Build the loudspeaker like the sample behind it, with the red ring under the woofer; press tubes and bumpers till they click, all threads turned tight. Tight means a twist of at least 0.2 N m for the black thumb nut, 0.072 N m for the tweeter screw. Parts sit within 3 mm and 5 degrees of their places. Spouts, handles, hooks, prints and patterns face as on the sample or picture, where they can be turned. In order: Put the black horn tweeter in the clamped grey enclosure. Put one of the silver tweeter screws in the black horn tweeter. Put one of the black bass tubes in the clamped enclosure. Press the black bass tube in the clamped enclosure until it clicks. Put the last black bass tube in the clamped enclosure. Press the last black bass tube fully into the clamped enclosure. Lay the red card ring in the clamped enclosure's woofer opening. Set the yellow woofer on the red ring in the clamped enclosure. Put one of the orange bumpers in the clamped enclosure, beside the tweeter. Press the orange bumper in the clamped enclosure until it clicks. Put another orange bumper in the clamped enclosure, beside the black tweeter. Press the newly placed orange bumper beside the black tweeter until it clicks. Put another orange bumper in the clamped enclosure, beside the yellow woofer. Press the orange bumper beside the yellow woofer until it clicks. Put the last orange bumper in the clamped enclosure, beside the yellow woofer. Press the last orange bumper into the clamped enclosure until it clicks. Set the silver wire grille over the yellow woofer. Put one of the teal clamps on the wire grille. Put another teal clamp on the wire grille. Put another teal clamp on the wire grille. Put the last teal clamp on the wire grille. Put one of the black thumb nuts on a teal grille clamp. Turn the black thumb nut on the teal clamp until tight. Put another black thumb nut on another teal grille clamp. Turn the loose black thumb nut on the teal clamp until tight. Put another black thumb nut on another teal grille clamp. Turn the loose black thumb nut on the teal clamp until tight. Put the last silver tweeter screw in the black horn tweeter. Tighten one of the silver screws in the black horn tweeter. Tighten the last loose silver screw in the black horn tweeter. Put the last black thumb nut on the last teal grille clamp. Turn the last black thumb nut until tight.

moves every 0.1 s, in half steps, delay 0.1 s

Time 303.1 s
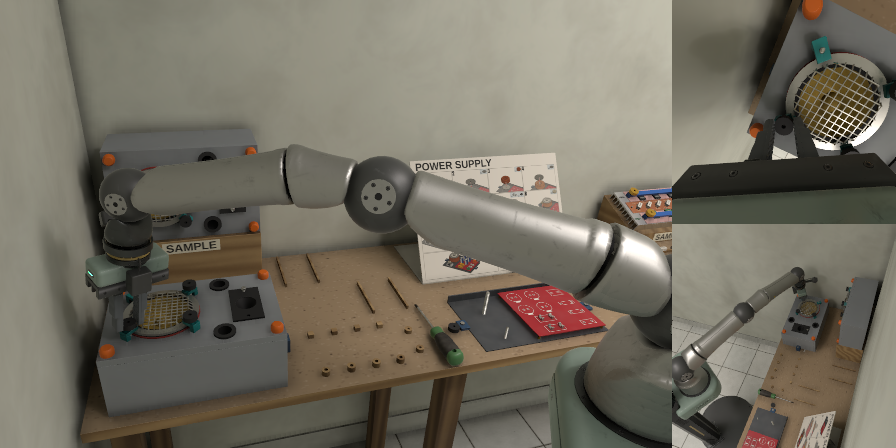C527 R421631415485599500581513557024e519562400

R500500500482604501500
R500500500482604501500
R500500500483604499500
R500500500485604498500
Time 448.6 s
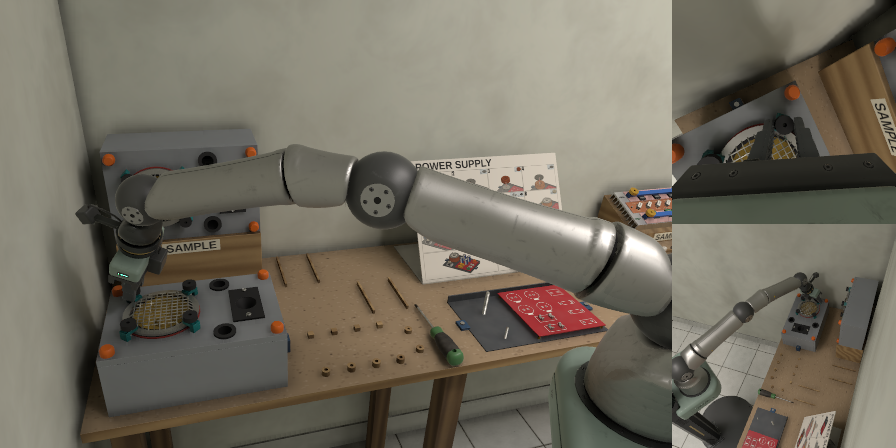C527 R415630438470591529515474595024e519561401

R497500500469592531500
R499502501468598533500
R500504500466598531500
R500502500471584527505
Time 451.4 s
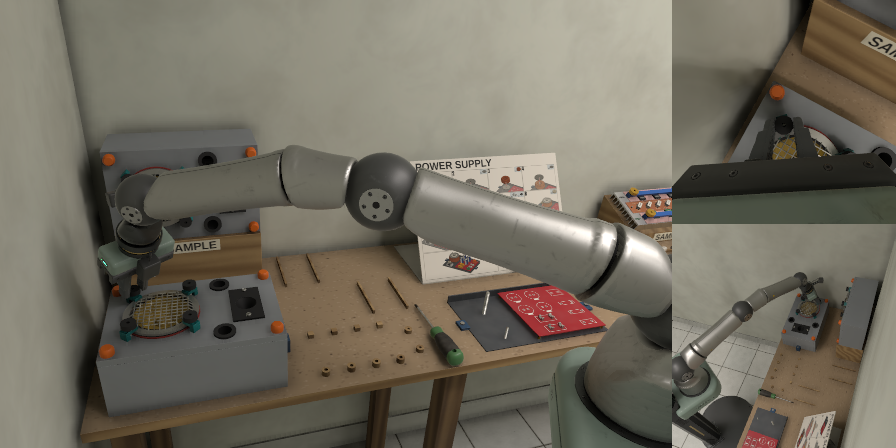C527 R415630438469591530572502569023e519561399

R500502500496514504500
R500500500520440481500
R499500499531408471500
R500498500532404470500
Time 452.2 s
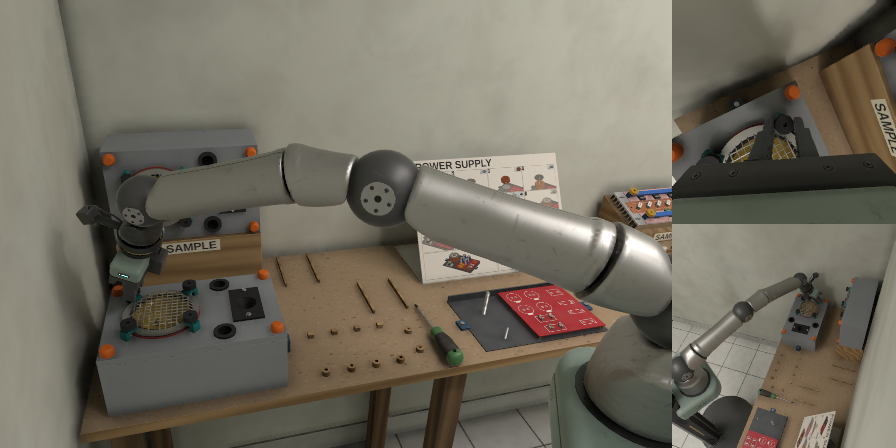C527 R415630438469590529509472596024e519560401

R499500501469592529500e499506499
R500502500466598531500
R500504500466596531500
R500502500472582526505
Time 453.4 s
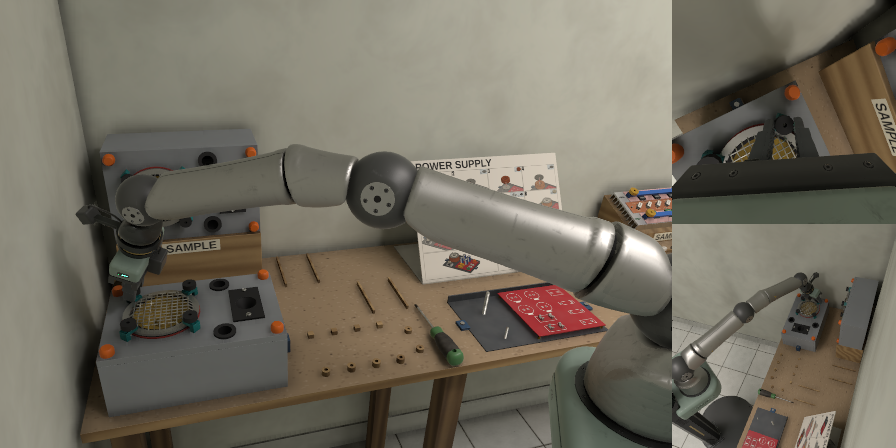C527 R415630438469591529515474595024e519561401

R500500500469590529500
R500500500468596530500
R500502500468598533500
R500500500471592530500
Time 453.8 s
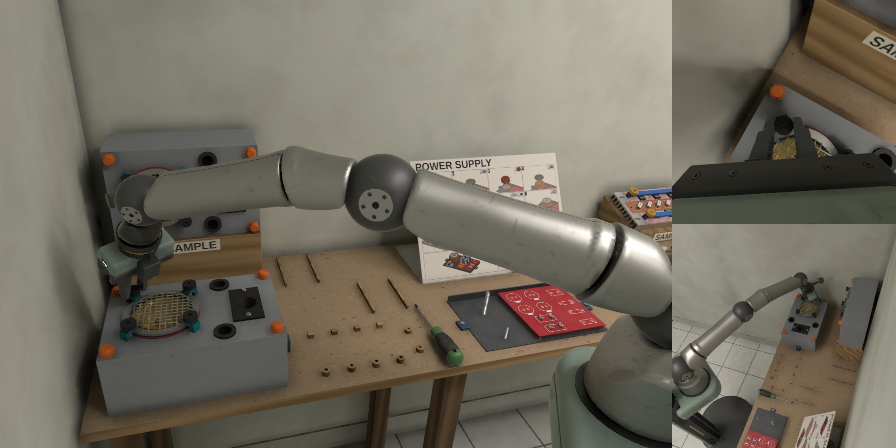C527 R415631438469591530578506562023e519561399

R500498500481556518500
hold
hold
hold
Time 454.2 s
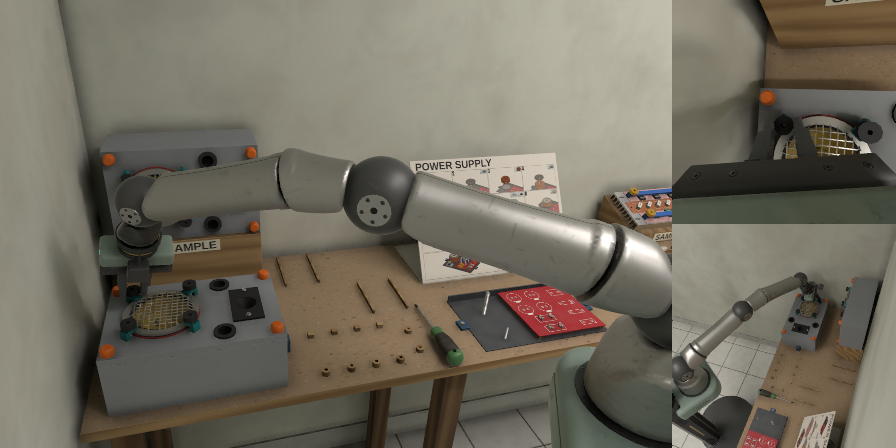C527 R415631438470591530590517540023e518562398

R500498500513458488505
R500498500528416474500
R500498500532404470500
R500500500532404470500
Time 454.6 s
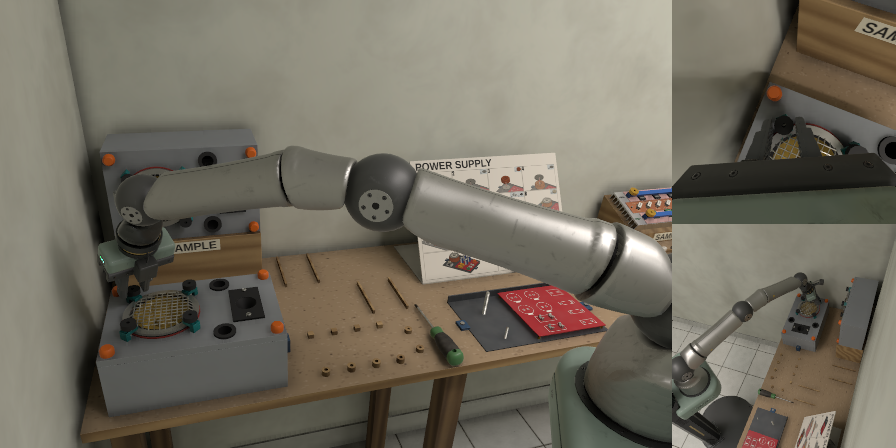C527 R415630438469591529567499574028e519561399

R501502501534404469500
R500502500529416473493
R499500499504486496500
R500500500480560519500
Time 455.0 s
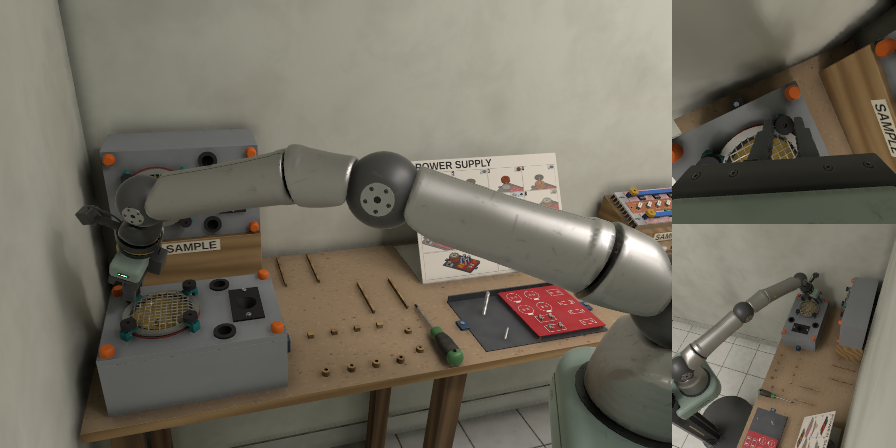C527 R415631438469591529515474596025e519561401

R500500500469592529500
R500500500466598531500
R500502500468598533500
R500500500474584527505
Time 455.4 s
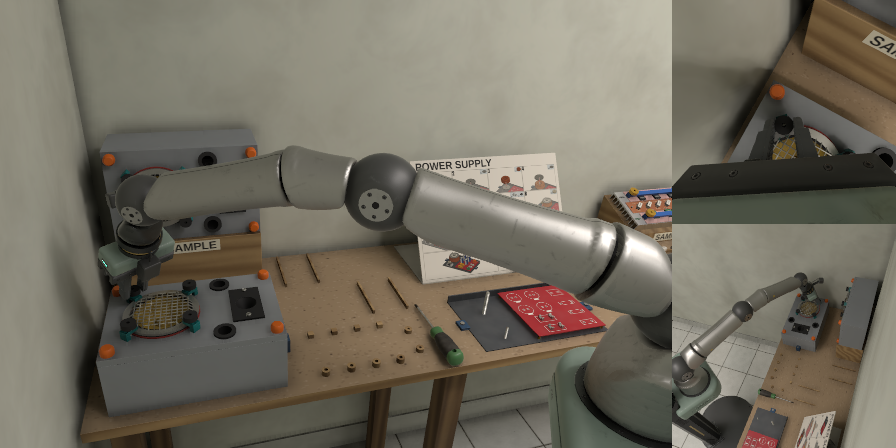C527 R415631438469590530578506562023e519561399

R500498500496514504500
R500498500518440481500
R500500500529408470500
R500502500534402469500
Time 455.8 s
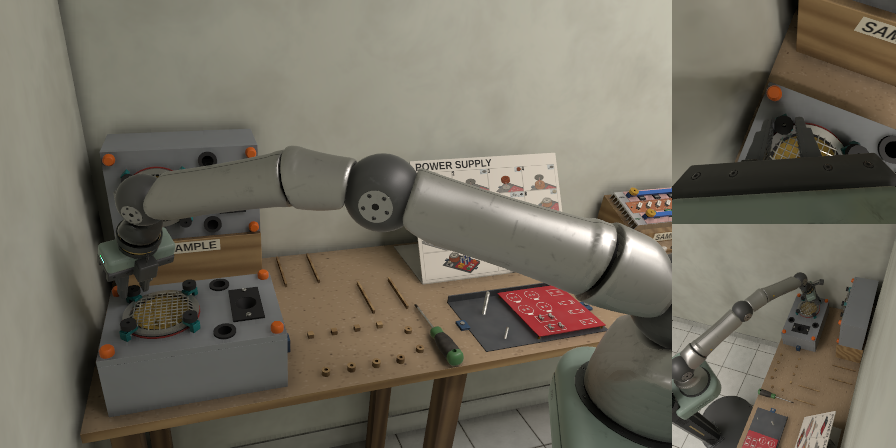C527 R415630438470591529567499574028e519561399

R500500500532404470500
R501498501528418474493e502500517
R500500500506486495500
R500502500480560519500
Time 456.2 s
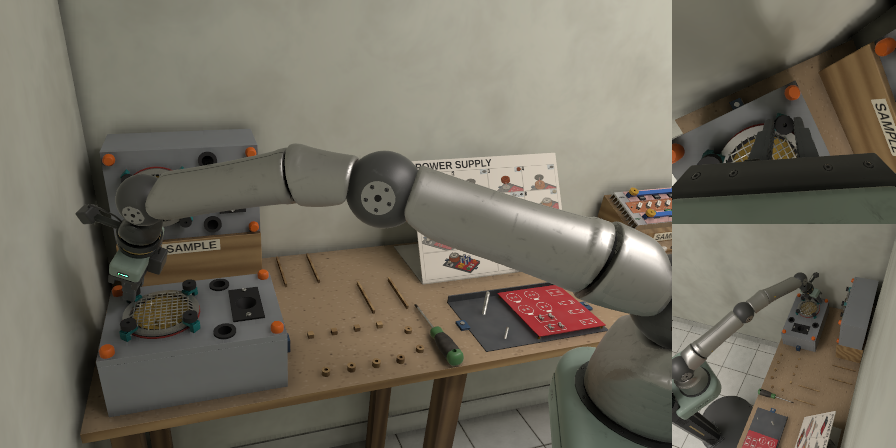C527 R415630438469591529510473596024e520561401

R500502500469592529500
R500502500466596531500
R500504500466596531500
R500504500472584526505
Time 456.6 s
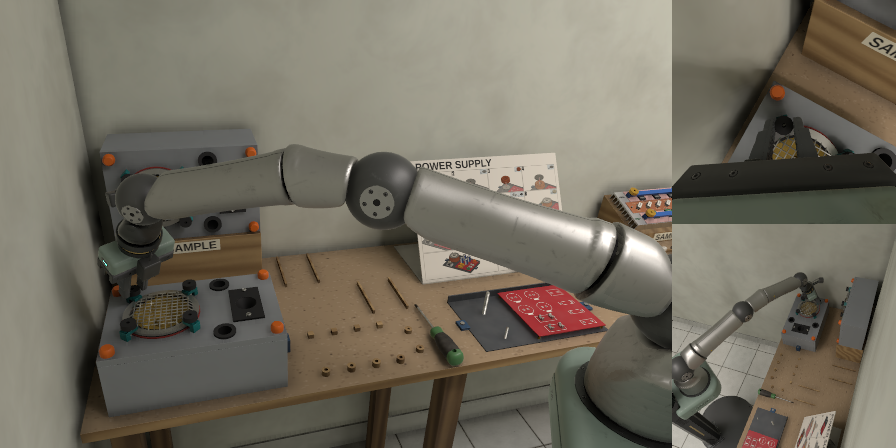C527 R415630438469591529578506563023e519561400

R500502500496514504500
R500500500520440481500
R501498501531410471500
R500500500532404470500
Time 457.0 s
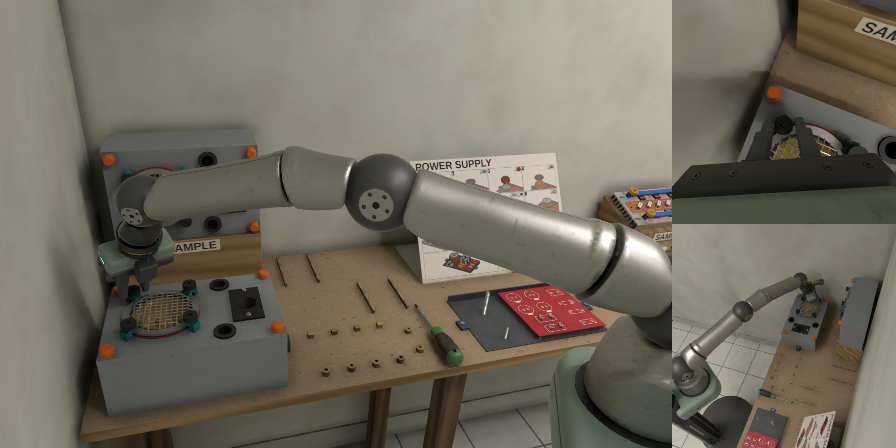C527 R415631438470591530567498574028e519561399

R500500500531402469500
R500500500528416471493
R500500500506486495500
R500500500481560521500
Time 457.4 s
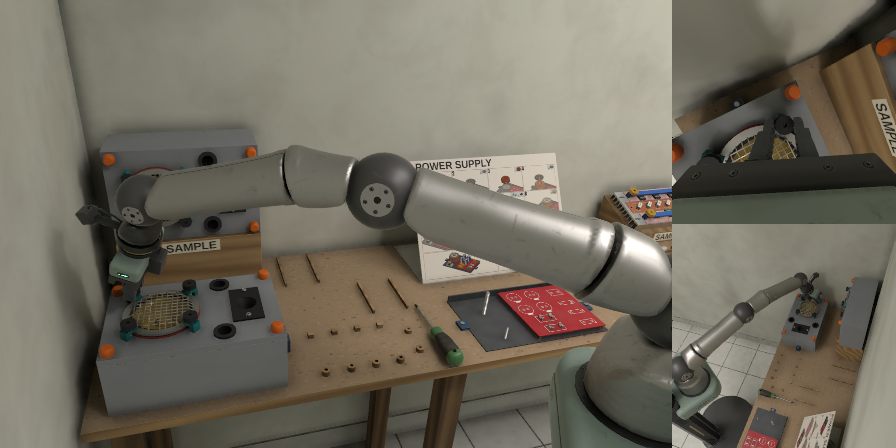C527 R415631438470591529515474595024e519562401

R500500500469592531500
R500500500466598531500
R500502500468596530500
R500500500472582526505
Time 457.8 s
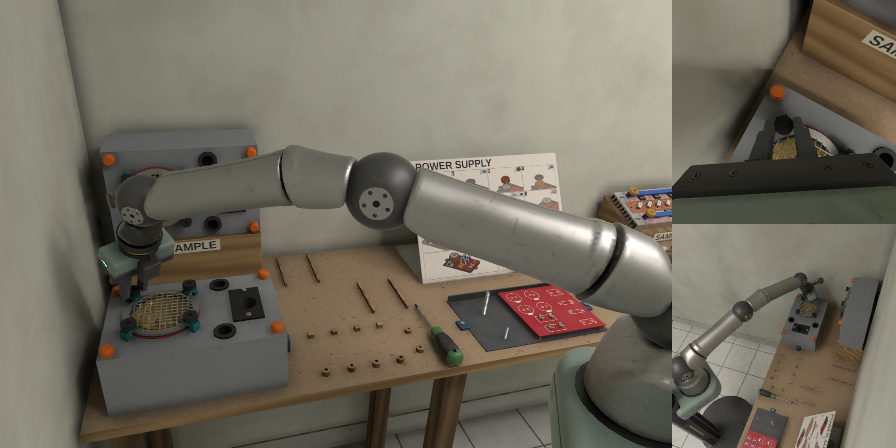C527 R415631438470591530578506563023e519561399

R500500500494514505500
R500498500519440482500
R500500500531408471500
R500500500534404469500
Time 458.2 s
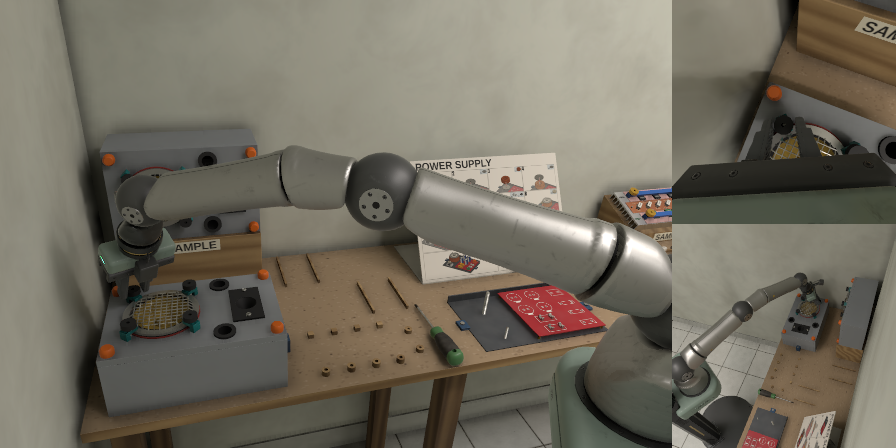C527 R415631438469591529559494580028e519561400

R500500500534404469500
R500500500526416473493
R500500500504486496500
R500500500480560519500
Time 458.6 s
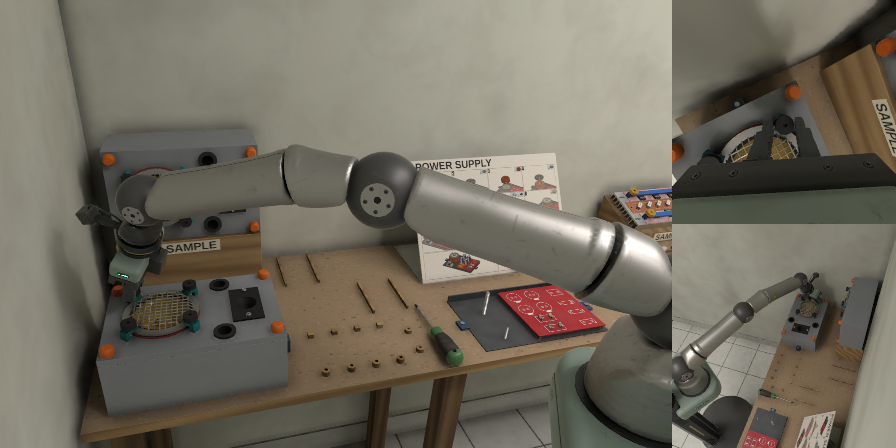C527 R415631438469591529509473596024e519561401

R497500500469592529500
R499500501466598531500
R500502500468598533500
R500500500474584527505
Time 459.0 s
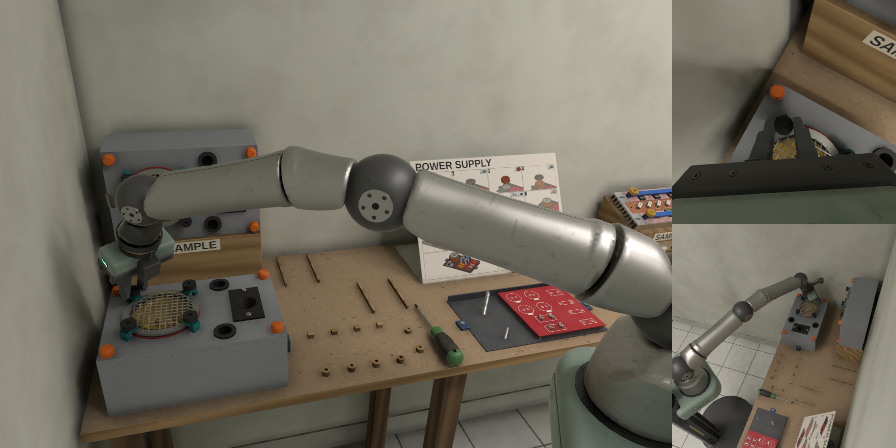C527 R415631438469591529578506562023e519561399

R500498500496514504500
R500500500520440481500
R500502500531408471500
R500500500531404469500
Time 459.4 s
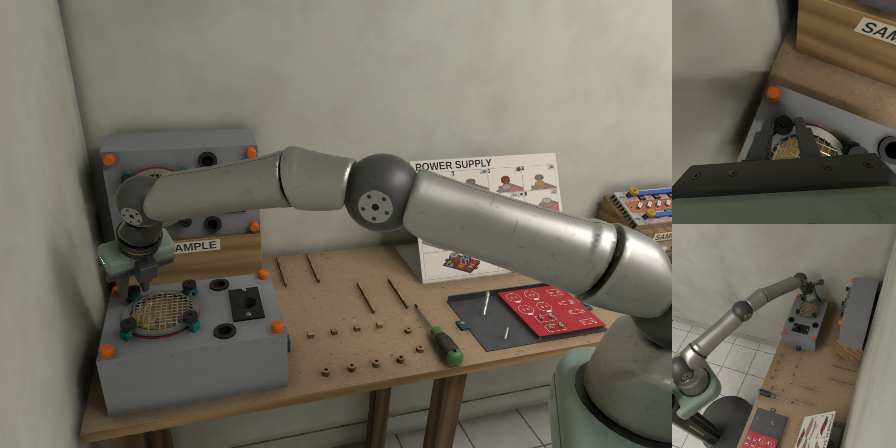C527 R415631438469590530567498574028e519561399

R501500501532404467500e505506520
R500500500529416473493
R500498500504486496500
R500498500480560519500
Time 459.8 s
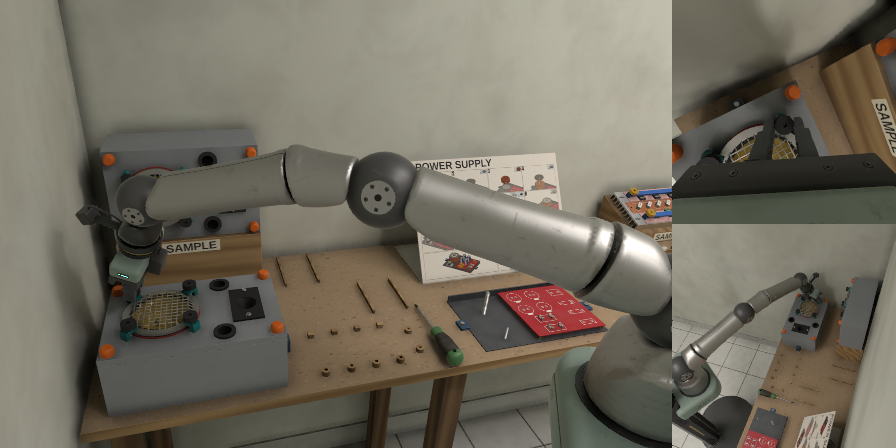C527 R415631438470591529510472596024e520562402

R500500500471592530500
R500500500468598533500
R500502500466596531500
R500502500469590529500
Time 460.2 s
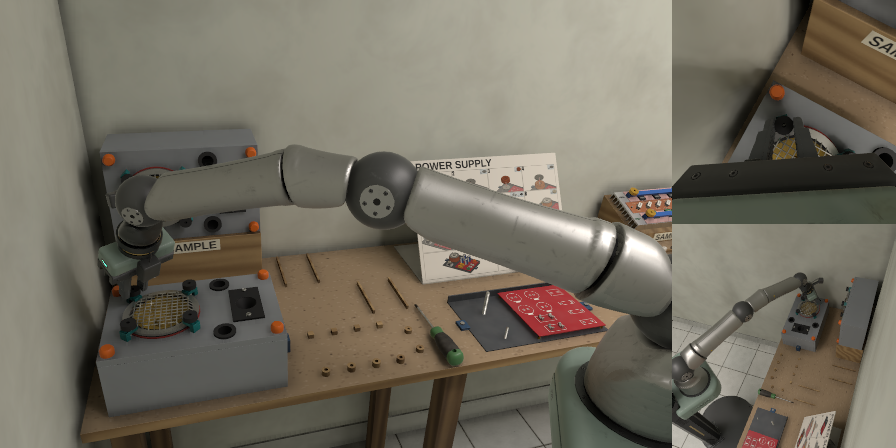C527 R415631438469591529578506563023e519561400

R500500500481556518500
R500498500493518507500
hold
hold
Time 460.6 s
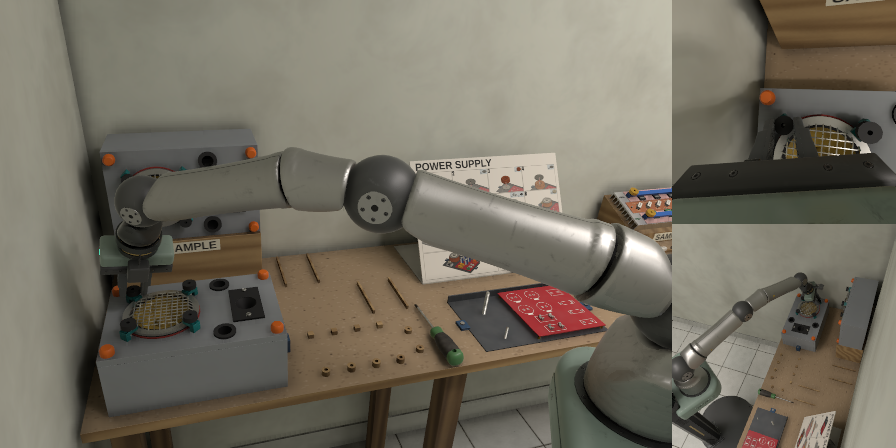C527 R415631438470591529590517541023e519562399

R500498500513458488505
R500498500528418474500
R501500501532404470500
R500502500534402469500
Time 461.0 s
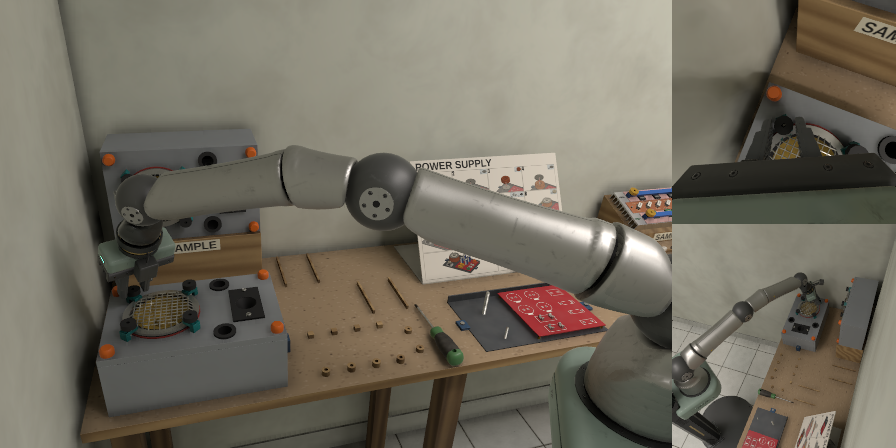C527 R415630438469591529567499574028e519561400

R500500500534402469500
R500500500529418473493
R500500500504488496500
R500500500480560519500
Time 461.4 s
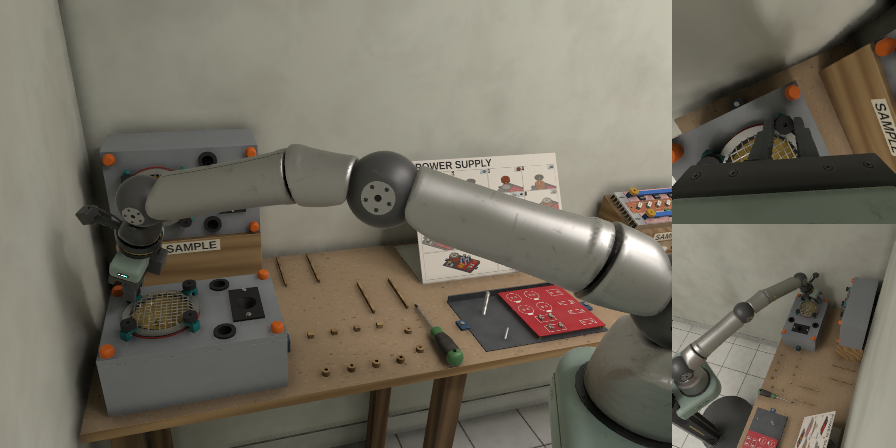C527 R415630438470591529515474595024e520561401

R497500500468592530500
R499502501466598531500
R500502500468596533500
R500502500474582527505
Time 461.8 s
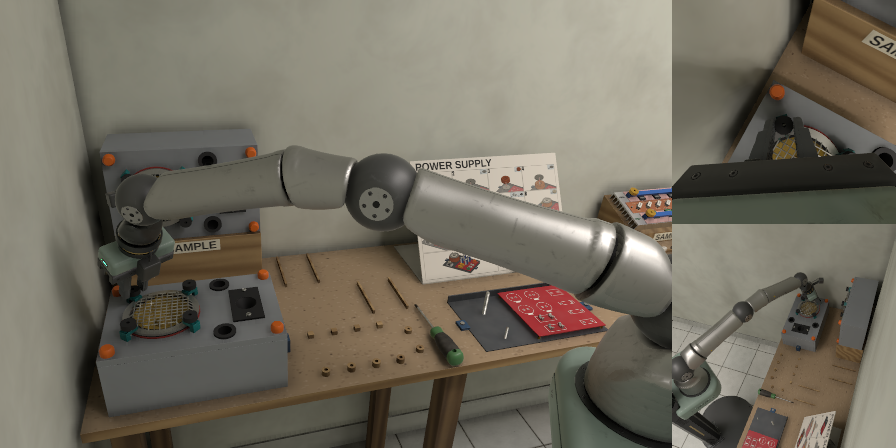C527 R415631438469590529578506563023e519561399

R500500500496514504500
R500500500519442479500
R500500500529410470500
R500500500532402470500
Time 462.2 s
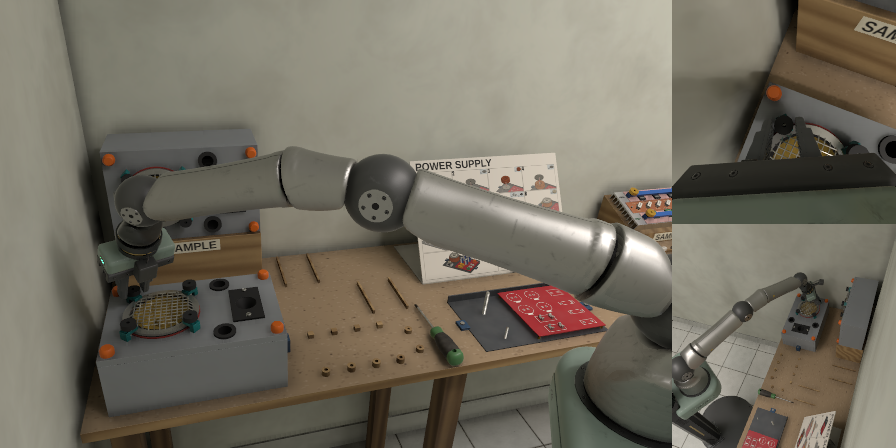C527 R415631438470591529560494580028e519562400

R500500500532402470500
R500500500529416473493
R500500500506486495500
R500500500480560519500
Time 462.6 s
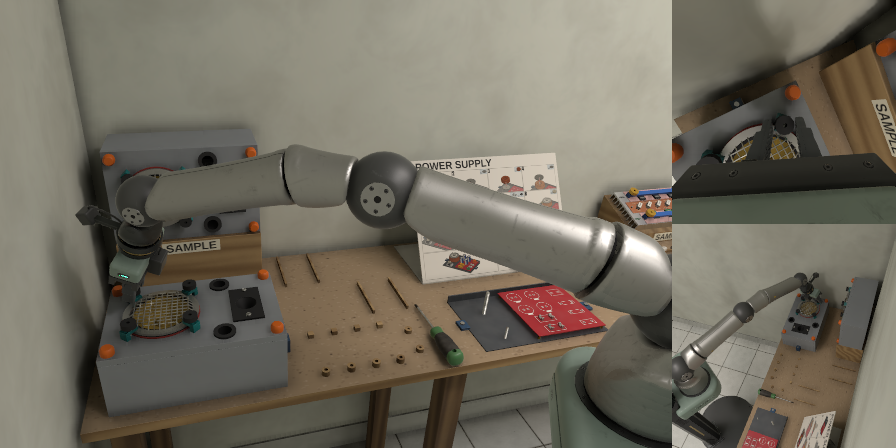C527 R415631438470591529514474595028e519561401

R500498500468592530500
R500500500466598531500
R500500500469598531500
R499502501474582527504
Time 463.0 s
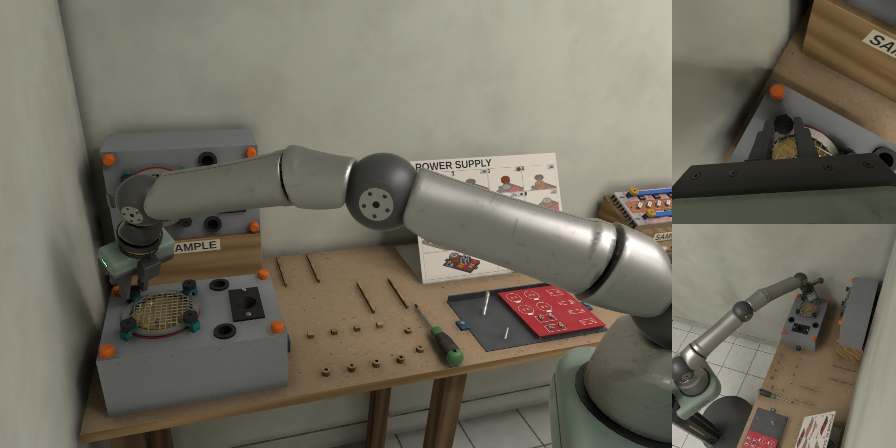C527 R415631438470591530578506562024e519561399

R500500500494514505500
R500502500519440482500
R500500500531408471500
R500500500534404469500
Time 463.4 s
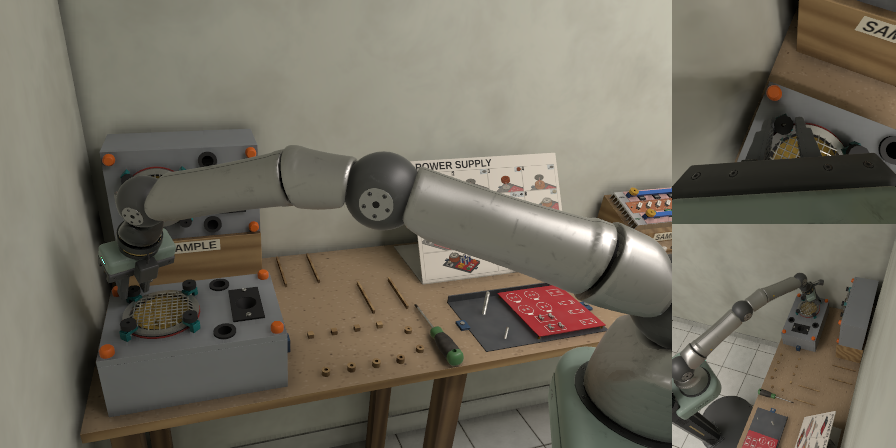C527 R415630438469590529559494580028e519560399

R500500500532404467500
R500500500528416471493
R499500501504486496500
R500500500481560521500
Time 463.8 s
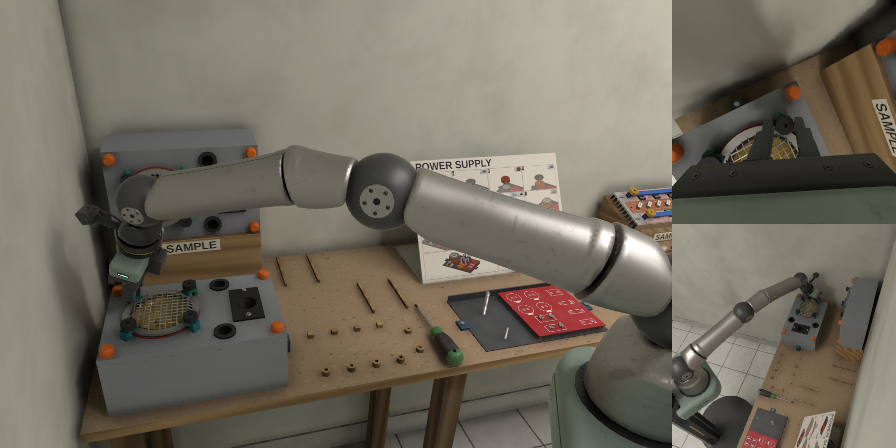C527 R415631438470591529515475596024e519562401

R500500500471592530500
R500500500466598531500e499502499
R500502500466598531500
R500502500471582527505
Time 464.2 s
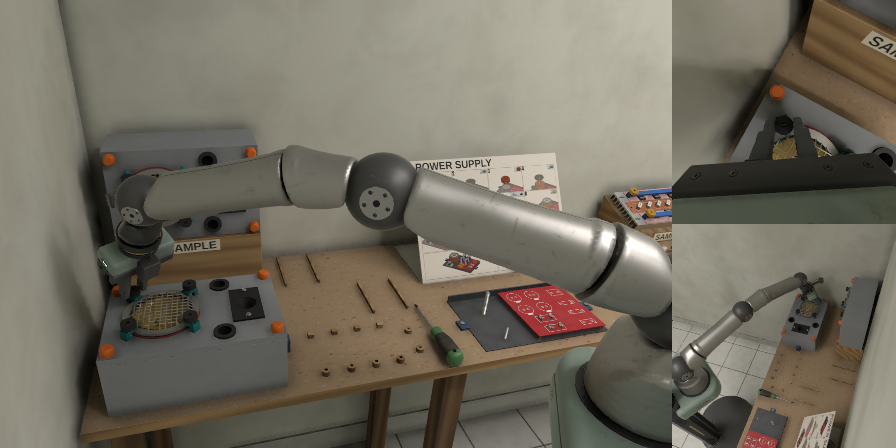C527 R415630438470591530578506562023e519561399

R500500500496512504500
R500500500520440481500
R500500500531410471500
R500500500531404469500
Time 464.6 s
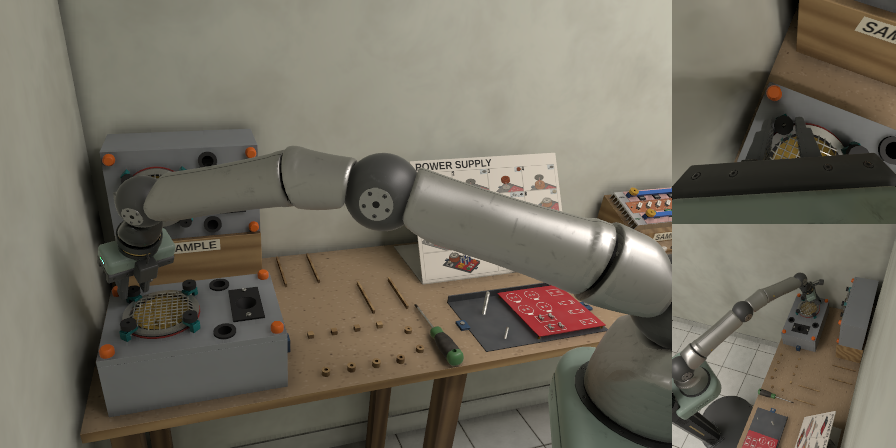C527 R415631438469590530567498574028e519561400

R500500500532404467500
R500500500528416474493
R500500500504486496500
R501500501480560519500
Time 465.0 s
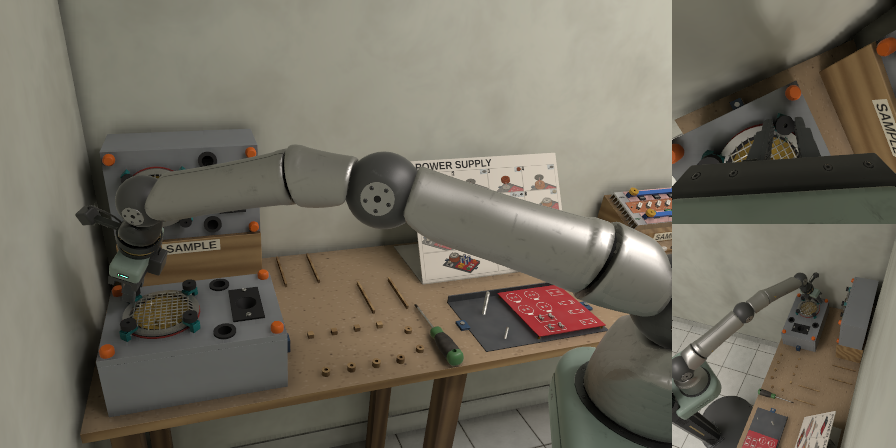C527 R415631438469591529510473596025e519561401

R499498499471592530500
R500500500468598533500
R500500500466596531500
R500502500472582526505
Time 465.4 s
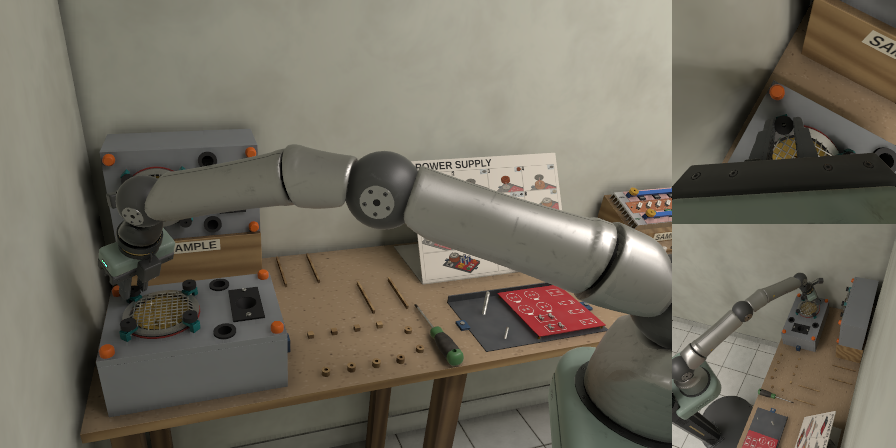C527 R415631438469591529578506563023e519561399

R500500500496514504500
R500500500520440481500
R499500501531410471500
R500500500532404470500
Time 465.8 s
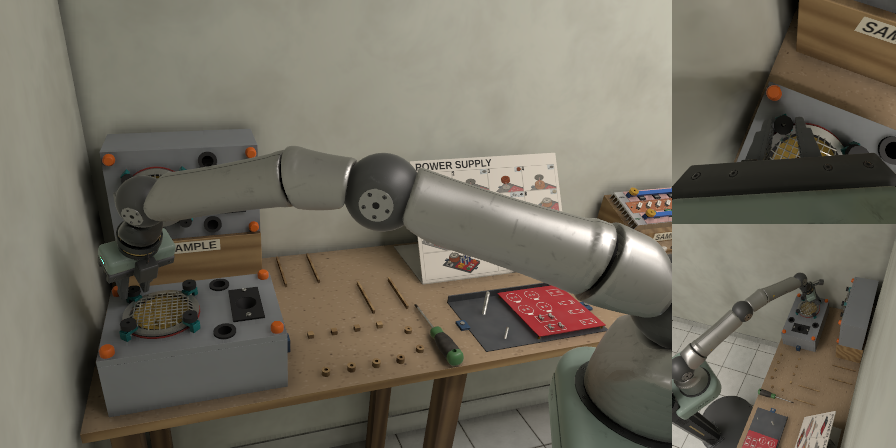C527 R415631438469590530567498574028e519561399

R500500500531404469500
R500498500528416471493
R500500500506486495500
R500500500481560521500
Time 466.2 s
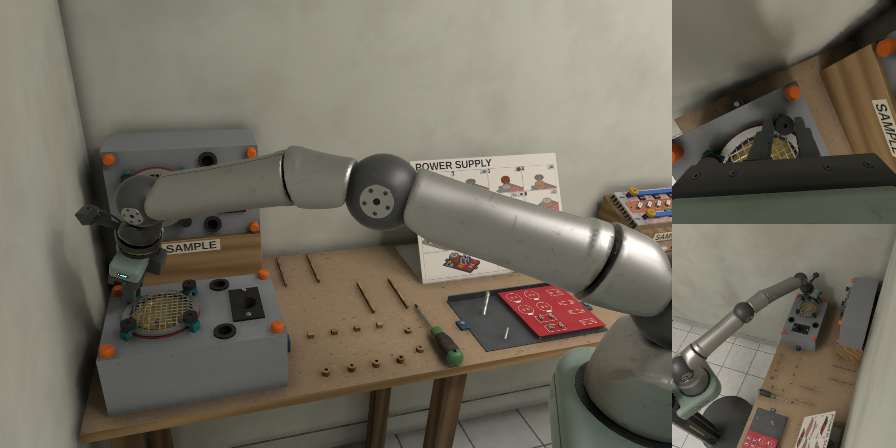C527 R415631438470591529515474595025e519562401

R499500499469592531500
R499500501466598531500
R500502500466596531500
R500502500471590530500
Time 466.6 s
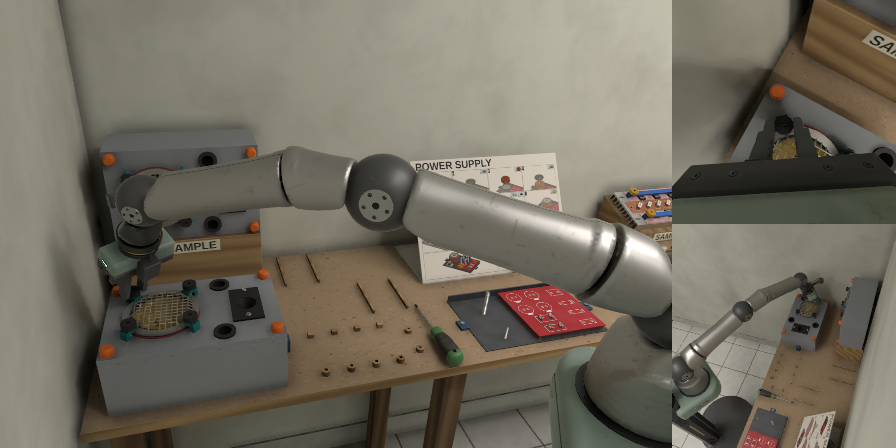C527 R415631438469591529578506563023e519561399

R500500500481556518500
hold
R500498500499502501500
hold
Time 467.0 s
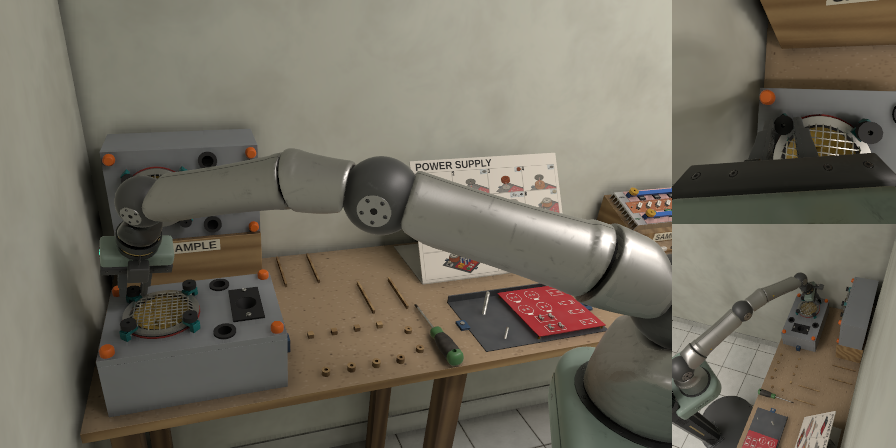C527 R415631438470591529590517541023e518562398

R500498500501494499505
R500498500513458488500
R500498500526422475500
R500500500532406470500e507498513
